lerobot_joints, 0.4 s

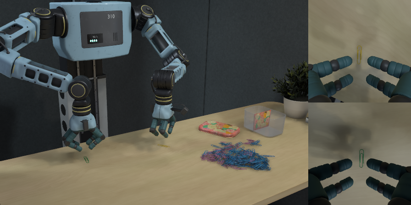R joints 68 62 -96 111 -110 70 157, 405 -252 38, 0 0 -100, 23 97 0, 21, tips 19 -19 109, 19 19 109, -19 19 109, -19 -19 109. L joints 47 10 -61 76 -135 95 -6, 481 30 38, 0 0 -100, 51 -86 -1, 22, tips 19 20 109, 19 -19 109, -19 -19 109, -19 19 109. Torso joints 693. Camera 1370 -702 554, -75 58 -32, 61 79 1
{"right_j1.pos": 67.9, "right_j2.pos": 61.5, "right_j3.pos": -96.2, "right_j4.pos": 111.1, "right_j5.pos": -110.0, "right_j6.pos": 70.3, "right_j7.pos": 157.0, "right_grip.pos": 19, "right_thumb_x.pos": 18.6, "right_thumb_y.pos": -18.9, "right_thumb_z.pos": 109.2, "right_index_x.pos": 18.6, "right_index_y.pos": 18.6, "right_index_z.pos": 109.0, "right_middle_x.pos": -18.6, "right_middle_y.pos": 18.8, "right_middle_z.pos": 108.9, "right_ring_x.pos": -18.6, "right_ring_y.pos": -18.8, "right_ring_z.pos": 108.9, "left_j1.pos": 47.1, "left_j2.pos": 10.5, "left_j3.pos": -61.4, "left_j4.pos": 76.5, "left_j5.pos": -135.3, "left_j6.pos": 94.8, "left_j7.pos": -6.3, "left_grip.pos": 20, "left_thumb_x.pos": 18.6, "left_thumb_y.pos": 19.6, "left_thumb_z.pos": 109.3, "left_index_x.pos": 18.6, "left_index_y.pos": -19.1, "left_index_z.pos": 108.9, "left_middle_x.pos": -18.6, "left_middle_y.pos": -19.1, "left_middle_z.pos": 108.9, "left_ring_x.pos": -18.6, "left_ring_y.pos": 19.3, "left_ring_z.pos": 108.9, "t1.pos": 693.4}

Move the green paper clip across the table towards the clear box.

{"right_j1.pos": 64.7, "right_j2.pos": 58.3, "right_j3.pos": -97.4, "right_j4.pos": 106.9, "right_j5.pos": -112.6, "right_j6.pos": 66.8, "right_j7.pos": 157.4, "right_grip.pos": 19, "right_thumb_x.pos": 18.6, "right_thumb_y.pos": -19.0, "right_thumb_z.pos": 109.5, "right_index_x.pos": 18.6, "right_index_y.pos": 18.6, "right_index_z.pos": 109.5, "right_middle_x.pos": -18.6, "right_middle_y.pos": 19.1, "right_middle_z.pos": 109.0, "right_ring_x.pos": -18.6, "right_ring_y.pos": -19.1, "right_ring_z.pos": 109.0, "left_j1.pos": 45.7, "left_j2.pos": 9.9, "left_j3.pos": -63.0, "left_j4.pos": 72.1, "left_j5.pos": -136.4, "left_j6.pos": 89.7, "left_j7.pos": -8.7, "left_grip.pos": 20, "left_thumb_x.pos": 18.6, "left_thumb_y.pos": 19.7, "left_thumb_z.pos": 109.2, "left_index_x.pos": 18.6, "left_index_y.pos": -18.8, "left_index_z.pos": 109.0, "left_middle_x.pos": -18.6, "left_middle_y.pos": -18.8, "left_middle_z.pos": 109.0, "left_ring_x.pos": -18.6, "left_ring_y.pos": 18.9, "left_ring_z.pos": 109.0, "t1.pos": 693.4}
